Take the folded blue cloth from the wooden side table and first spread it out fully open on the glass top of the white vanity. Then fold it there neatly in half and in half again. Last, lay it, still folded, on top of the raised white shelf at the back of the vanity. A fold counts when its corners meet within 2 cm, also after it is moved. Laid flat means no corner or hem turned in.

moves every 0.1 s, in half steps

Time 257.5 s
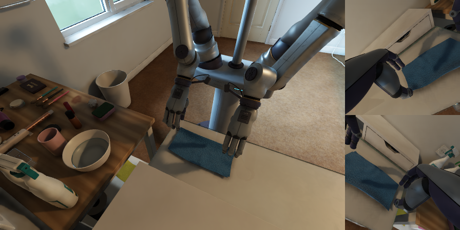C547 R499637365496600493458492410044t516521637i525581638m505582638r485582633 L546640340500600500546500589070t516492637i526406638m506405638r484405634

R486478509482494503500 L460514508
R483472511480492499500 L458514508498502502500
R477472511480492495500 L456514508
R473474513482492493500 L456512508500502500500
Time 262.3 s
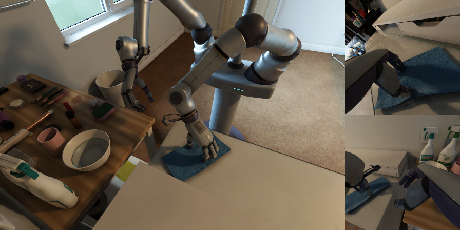C547 R467621376554579472455500411044t516521637i525581638m505582638r485582633 L518656340501600499429501570062t516488637i526411638m505407638r485411634

L500504502500470498500r500504500
L500504502498472498500i500501500m500503500r500504500
L500504502498474500500
L500506500500476500500i500501500r500502500
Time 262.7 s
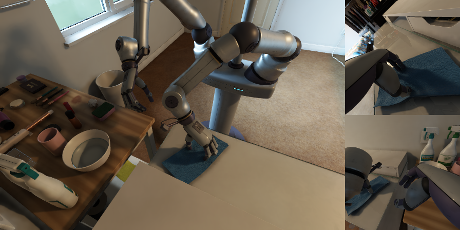C547 R467621376554579472455500411044t516521637i525581638m506582638r485582633 L518656340501600499416501554059t515487637i526413638m505411638r485416634

L500504500500478498500i500501500m500501500
L500504500500486498500r500501500
Li500501500m500501500r500501500
Lm500501500r500501500
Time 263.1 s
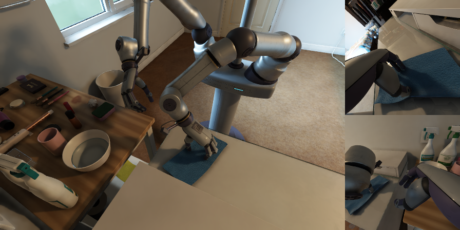C547 R467621376554579472455500411044t516521637i525581638m506582638r485582633 L518656340501600499411501546057t515487637i526414638m506412638r485418634

Lr500501500
Ri500501500 Li500501500m500501500r500501500
Rt500497500i500505501m500496499r500499500
Rt500487501i501516502m500482492r501487497
Rt500476500i502524501m500465478r503468484 Lt501499500r500501500
Rt500473498i502523499m500465470r503458468 Lm500501500
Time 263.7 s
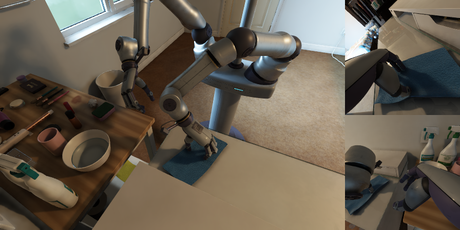C547 R467621376554579472455500411055t516508638i527597640m506561628r487566628 L518656340501600499411501546057t515486637i526414638m505413638r485419634

Rt501481498i502516498m500478475r502465462 Li500501500
Rt501490498i501509498m500489484
Rm500495491r500493487
Rr500498494 Lt501498500
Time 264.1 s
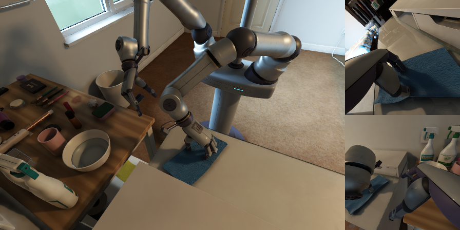C547 R467621376554579472455500411070t517489636i528614638m505537601r489531591 L518656340501600499411501546056t515486637i526415638m506413638r486419634

Rt500499500
Lr500501500
Li500501500m500501500
hold
L502494502
